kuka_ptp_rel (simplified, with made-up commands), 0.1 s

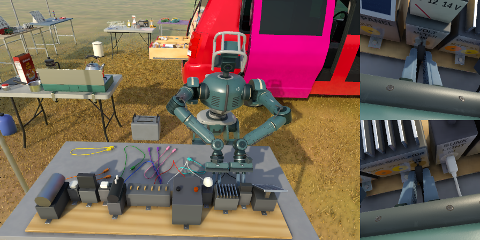R joints 100 19 -123 84 -123 50 88, 634 -100 51, 65 -2 -76, -3 -100 0, 12. L joints 92 11 -111 77 -127 59 84, 629 22 52, 66 0 -75, -1 -100 -1, 12. Torso joints 310. Base. Camera 1383 -292 894, -85 0 -52, -1 100 2

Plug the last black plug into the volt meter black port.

R: PTP_REL {A1 -0.14, A2 -0.19, A3 0.08, A4 -0.66, A5 0.32, A6 -0.21, A7 -0.51}
R: GRIP(0.0)
L: PTP_REL {A1 -0.09, A2 -0.16, A3 0.05, A4 -0.53, A5 0.17, A6 -0.18, A7 -0.36}
L: GRIP(0.2)
